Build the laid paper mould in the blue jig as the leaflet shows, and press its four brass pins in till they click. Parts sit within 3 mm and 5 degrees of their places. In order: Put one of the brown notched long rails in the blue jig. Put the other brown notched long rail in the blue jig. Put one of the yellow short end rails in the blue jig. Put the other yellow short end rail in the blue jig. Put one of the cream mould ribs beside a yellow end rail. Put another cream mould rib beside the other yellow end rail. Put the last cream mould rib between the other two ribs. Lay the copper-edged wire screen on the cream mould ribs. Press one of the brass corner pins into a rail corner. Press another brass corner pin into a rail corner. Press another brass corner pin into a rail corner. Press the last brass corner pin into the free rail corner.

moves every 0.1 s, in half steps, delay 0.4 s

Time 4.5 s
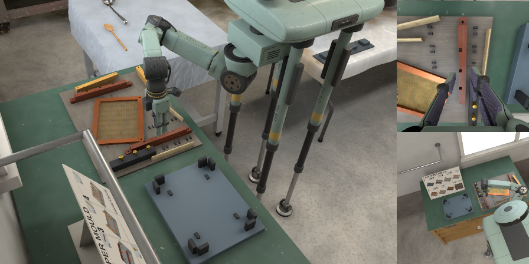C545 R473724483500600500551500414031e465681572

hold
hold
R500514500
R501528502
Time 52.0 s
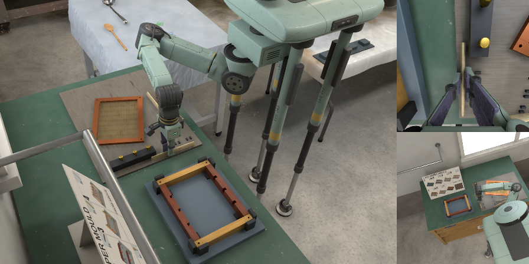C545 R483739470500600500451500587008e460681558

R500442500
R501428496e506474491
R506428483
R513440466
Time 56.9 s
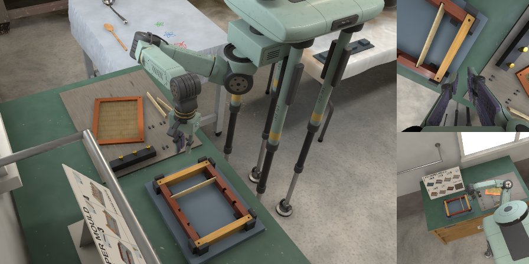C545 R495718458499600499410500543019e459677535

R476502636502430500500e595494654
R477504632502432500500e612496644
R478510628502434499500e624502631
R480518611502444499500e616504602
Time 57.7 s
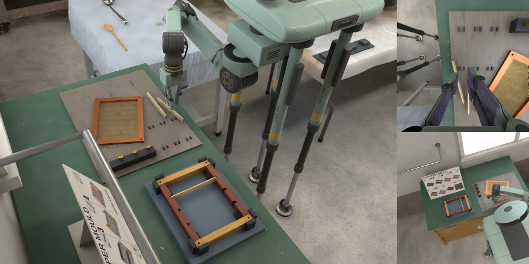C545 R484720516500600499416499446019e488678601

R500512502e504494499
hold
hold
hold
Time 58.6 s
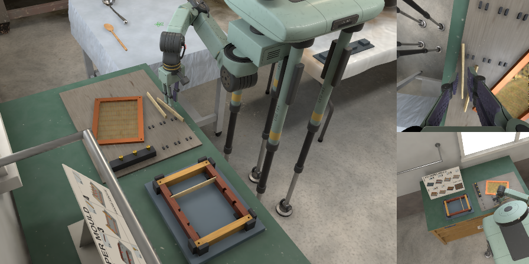C545 R482726525500600500426500432019e502679612

R500528500
R500518500
R500510500500502500481
R500504500
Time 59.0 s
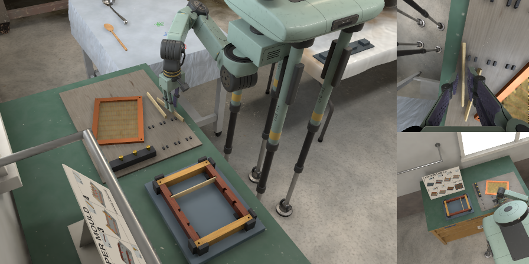C545 R483734525500600500426500432019e502683613

R500502500
hold
hold
R500484500
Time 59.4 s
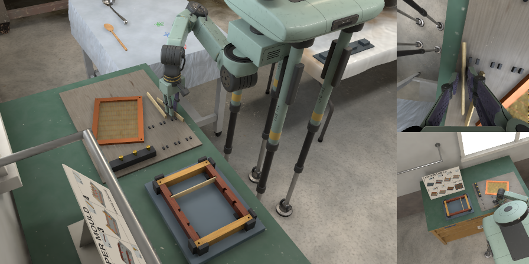C545 R483739525500600500426500433019e502685613

R500464500
R500440500
R501426496500498500500
R504426483500494500500
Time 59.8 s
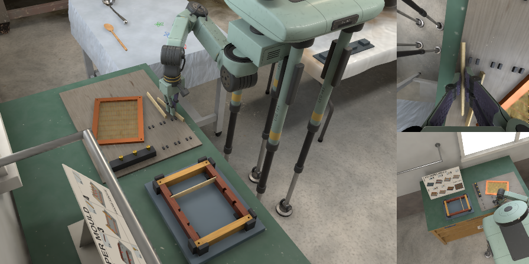C545 R483739525500600500426500433007e502686613

R512438462500488498500e473452468
R522462431500476498500
R530484400500468500500
R534498381500462500500
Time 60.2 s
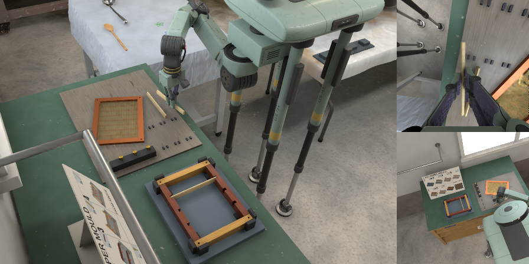C545 R483729525500600500426500433007e502681612

R539500370498458500500
R541500370498458500500e422456367
R541500372498458500500e427476358
R541500370498458500500e413524340
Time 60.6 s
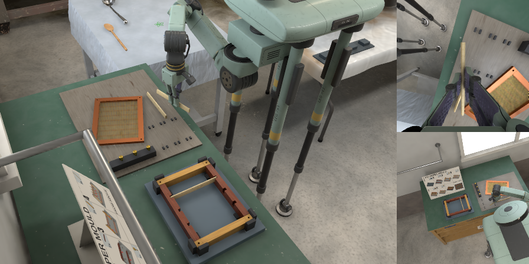C545 R487718512500600501437500422007e491670601

R539500370496458499500e416556328
R539502370498458500500e441554328
R542502368498458500500e474528334
R542502366498456501500
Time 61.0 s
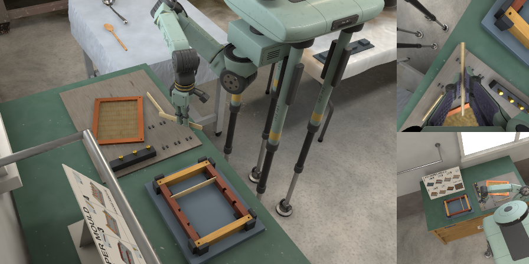C545 R496718484500600501464501407007e473661571

R542502368498456501500
R542502368498456500500
R540502366498458500500
R540506368496458501500
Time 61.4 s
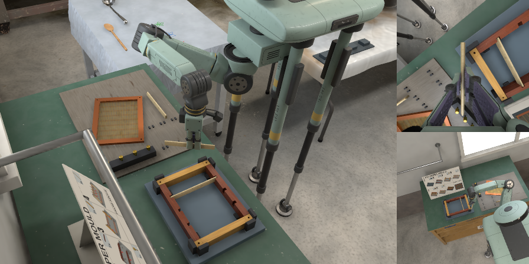C545 R505718456501600501495501400007e461670533

R538510375496460501500
R530516400498468501500
R520522429498476501500
R510522459496486499500
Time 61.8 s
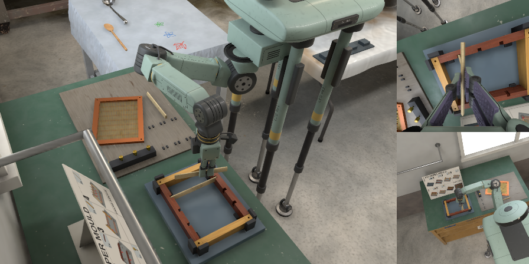C545 R514718428501600502526501404007e467672503

R502520484
R497516495
R498508500
hold
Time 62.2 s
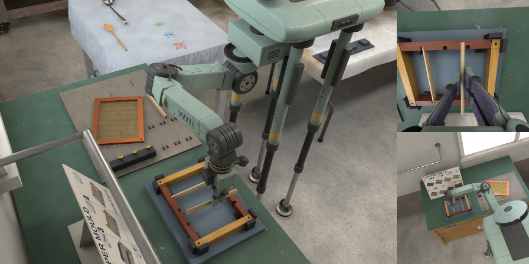C545 R521720408500600501547501412007e477675483

hold
R500514500
R500526500500500502500
R500530500
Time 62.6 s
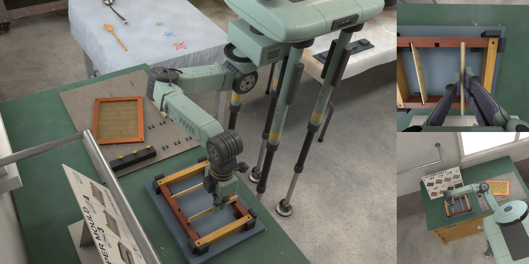C545 R522724404501600500551500414007e477677482

R500528500
R500522500
R500516500
R500510500
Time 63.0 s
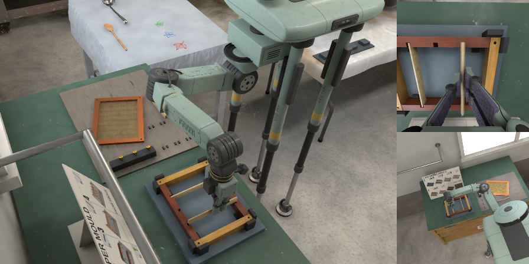C545 R522727404500600500551500414007e477678482

R500506500
hold
hold
R500502500500500500515
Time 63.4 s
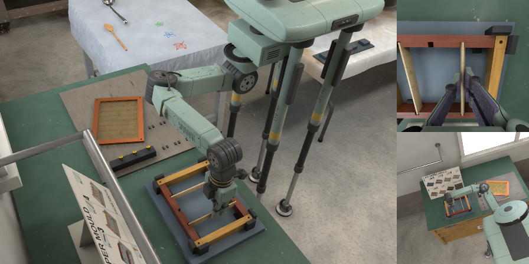C545 R522732404500600500551500414007e476680482

R500502500500500500512
hold
hold
R500500500
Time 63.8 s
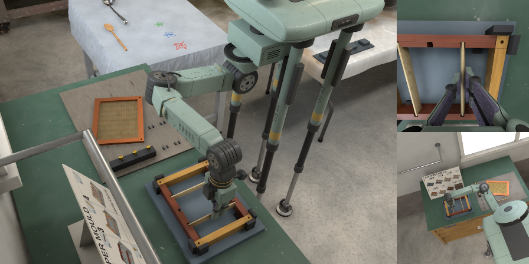C545 R522732404500600500551500414007e476681482

hold
R500492500
R500474500
R500454502
R497440503500502500500
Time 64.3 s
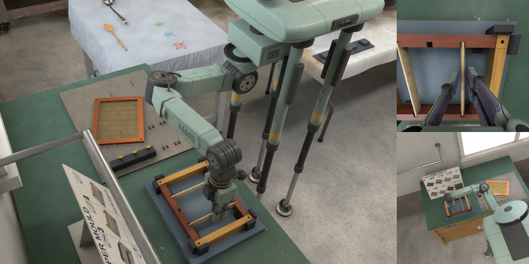C545 R522733404500600500551500414019e476681482

R492442516500508500500
R483460541502514500500
R472480569502524500500
R459492595500534500500
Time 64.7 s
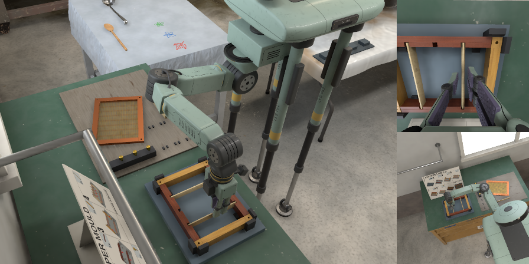C545 R522727404500600500551500414019e477678482

R453498612500538500500
R451500618500540500500
R453500620502542499500
R450500623502544499500
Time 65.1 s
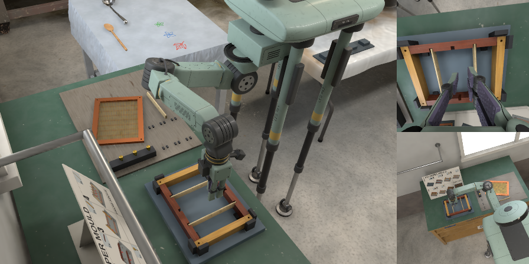C545 R518718413500600500541500409019e474673490

R448500623502544499500
R450502622502542499500
R451502620502540499500
R451500620502542499500
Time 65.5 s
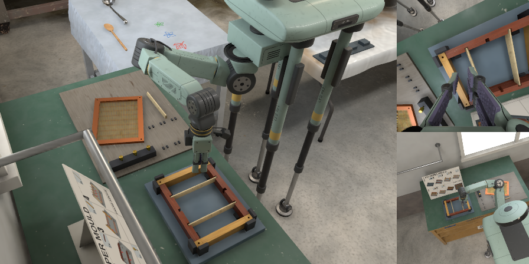C545 R506718440500600499509499400019e463671515

R451500620504542499500
R450500622504542499500
R450500623502544500500
R450500623502544500500e568520637
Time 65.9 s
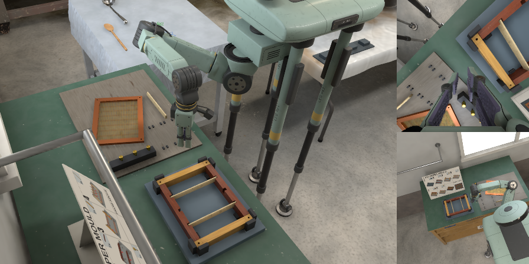C545 R497718463500600499482499402019e461672546

R450502622502542500500e594496633
R451502620502540499500e600498618
R451504618502540499500e608492602
R452510614500540500500e608496585
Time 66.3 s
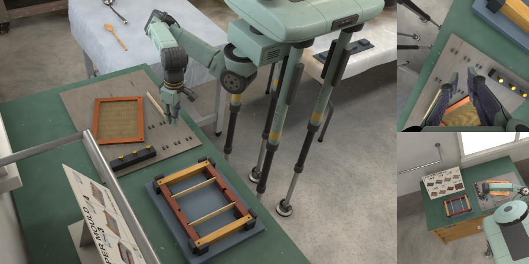C545 R485718492500600499448499414019e468677576

R461518595502534500500e583508562
R470524571502526500500e554518540
R481526541502514500500
R491524520502506500500
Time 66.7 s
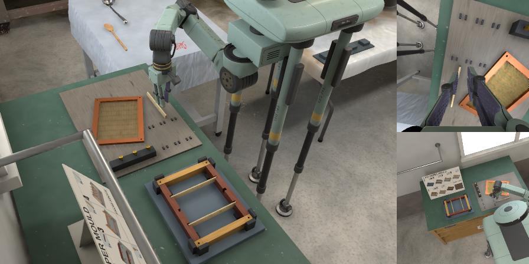C545 R475719515500600500427500431019e489677602

R497518505
R498510500
R500506500
hold
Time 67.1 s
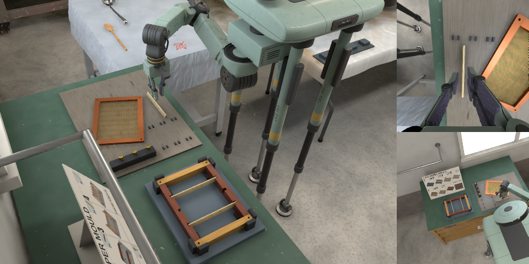C545 R469723530500600500415500447019e503680612

hold
hold
R500518500
R500534500
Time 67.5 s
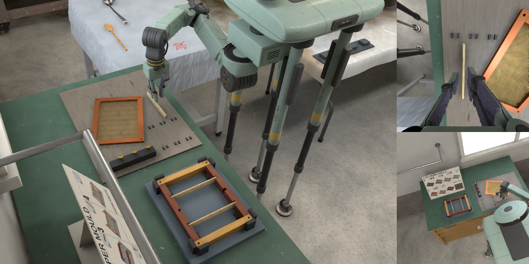C545 R468726531500600500415501447019e503682613

R500542500
R500542500
R500536500
R500530500
R500518498
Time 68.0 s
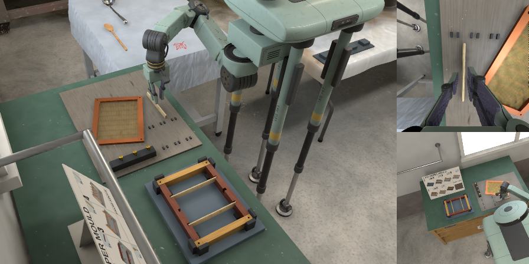C545 R468729531500600500415501447019e503683613

R500510498500500502481
R500506500
hold
hold
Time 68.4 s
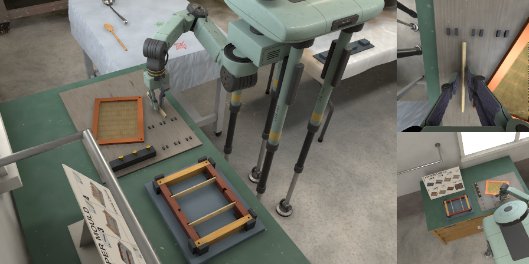C545 R468738531500600500415501447019e502687614

R500500500
hold
hold
hold
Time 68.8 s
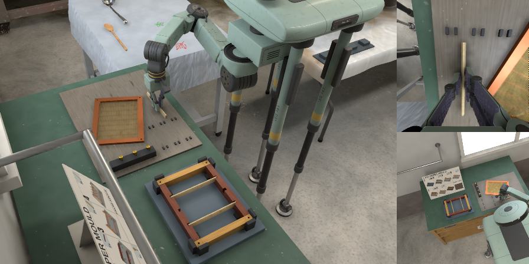C545 R468739531500600500415500447008e502688614

hold
R500482500
R500462500
R500440500
R501428496500502498500
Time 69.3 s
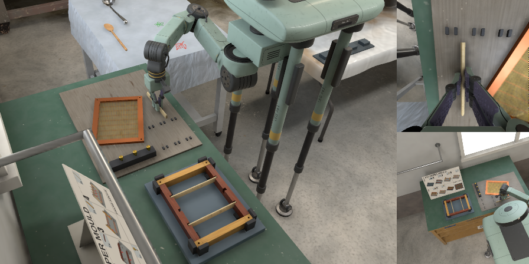C545 R468739531500600500415500447007e502688614

R504428483500508498500
R511438464500514500500
R523462434500526500500e472436458
R532484405500536500500e454432439
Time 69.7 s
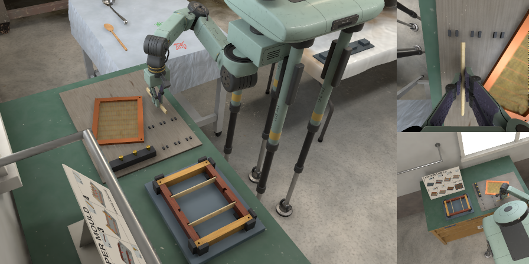C545 R468734531499600500415500447007e503685614

R538496384500544500500e417464419
R541500372498548500500e397488404
R542502368496550499500e391504386
R544502367498552500500e401502372
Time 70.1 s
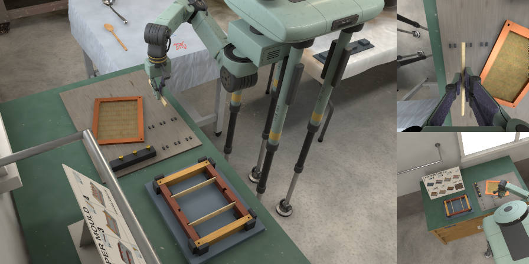C545 R471719523500600500410500457007e499673608

R543502371498550500500e417502363
R542500368498550501500e430504354
R542500368498550501500e445510352
R543502371498550500500e465506353
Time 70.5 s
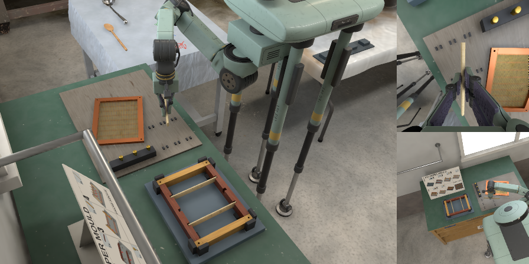C545 R480718497500600501400500490007e479667586

R544502369498550500500e480506352
R542500368498550501500e490514353
R542502368498550501500e505510357
R541504370498550501500e523498368
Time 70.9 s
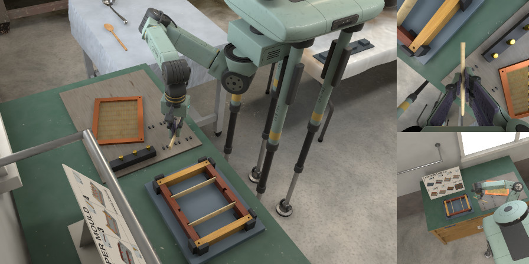C545 R489718469500600501404499528007e464668555

R541506372498550501500e532502374
R538510384498544501500e531520386
R529518410498534501500e526522414
R518522437498526500500
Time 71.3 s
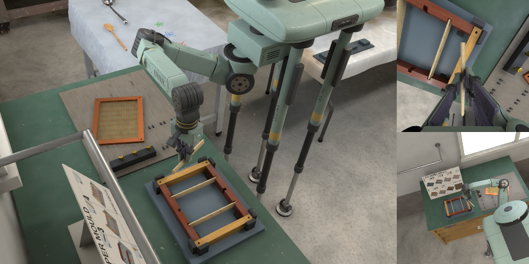C545 R499718441500600501420499561007e463669523

R506522467
R502520486498506500500
R499514498
R498506500
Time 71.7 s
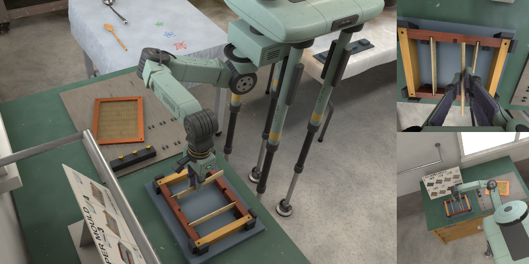C545 R508720417500600501444499583007e470671498

R500504500
R500502500
hold
hold
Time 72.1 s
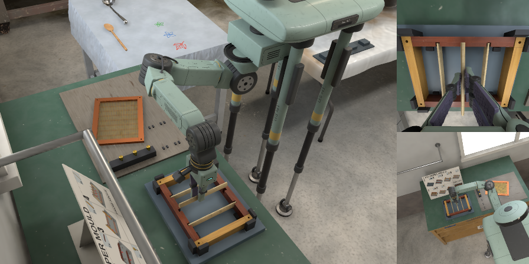C545 R509724413500600500449500586007e471673494

R500512500
R500524500
R500530500
R500528502
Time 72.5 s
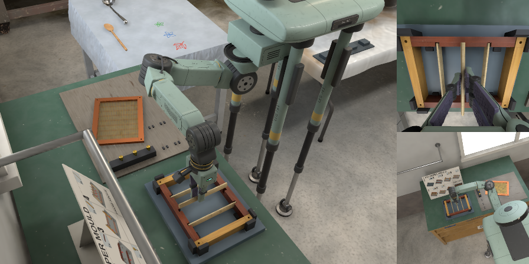C545 R509724413500600500449500586007e471673494

R500522502
R500518500
R500510498
R500506500
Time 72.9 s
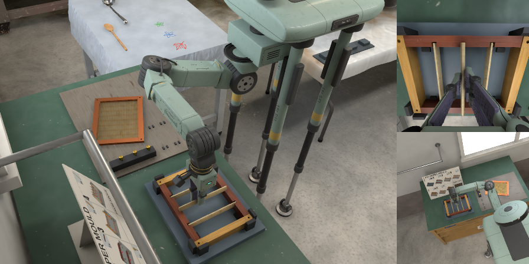C545 R509729413500600500449500586007e470675494

hold
hold
R500502500500500500515
R500502500500500500512
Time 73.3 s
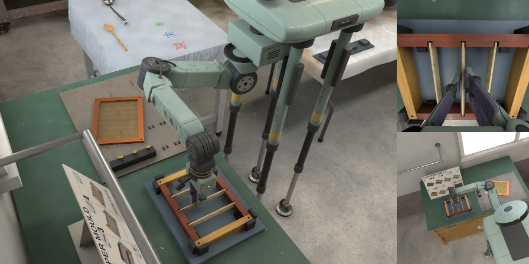C545 R509732413500600500449500586007e470676494

hold
hold
R500496500
R500482500
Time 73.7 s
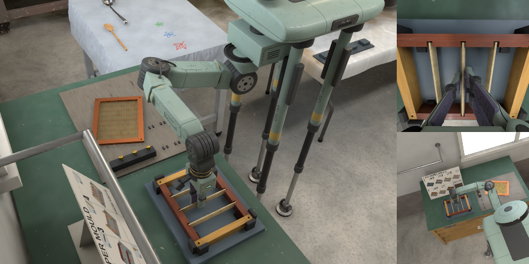C545 R509732413501600500449500586008e470677494

R500464500500500500512
R498446501
R496438509500498500500
R484452531500490500500
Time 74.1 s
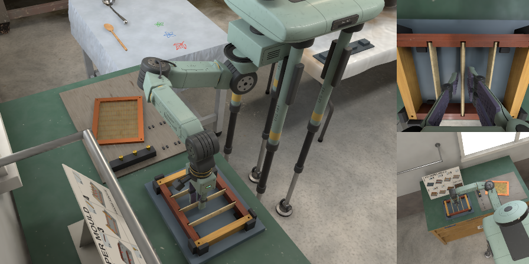C545 R509732413501600500449500586019e470677494

R470472554502482500500
R455486581502474500500
R445496604500466500500e457516603
R436500620500460500500e454530623
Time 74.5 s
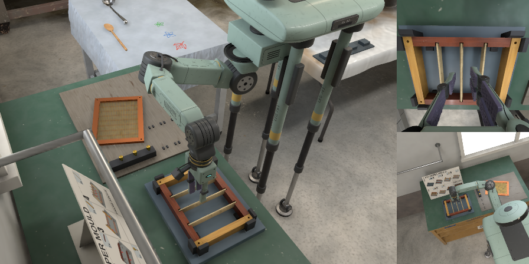C545 R508722413501600500449500586031e471672495

R434502623500458500500
R434502621502460500500
R434500620502460499500e497506633
R436500620502460499500e509506636
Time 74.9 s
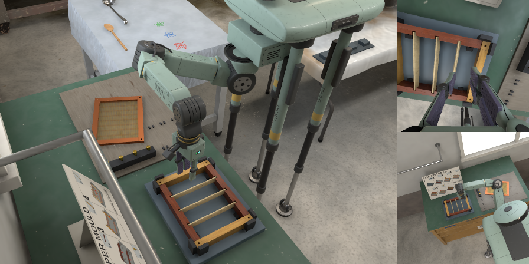C545 R499718430500600500434500575031e464672512

R436500622502460500500e523500638
R436502620502460500500e534500633
R434500621502460500500e546500629
R434500621502460499500e556498622
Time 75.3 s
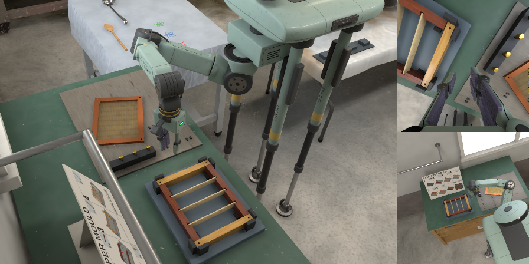C545 R485718456500600499414500552031e459677541

R434502621502460499500e562502615
R439508617502462500500e566502599
R442516607502464500500e565498585
R455522581502472500500e553494559
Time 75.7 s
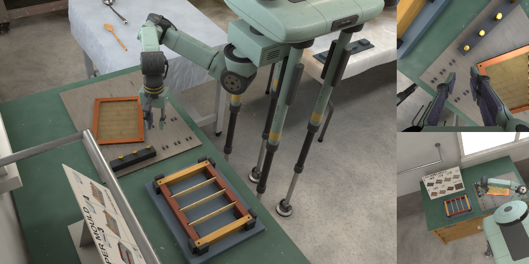C545 R469718485500600499402500520031e465678570

R469524558502480500500e535504540
R483524533502488500500
R493522513
R498516501
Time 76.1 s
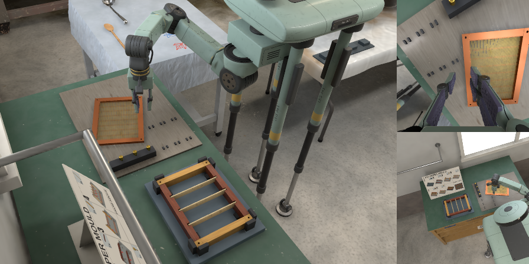C545 R456720509500600500400500493031e479678592

R500508500
R500502498
hold
hold
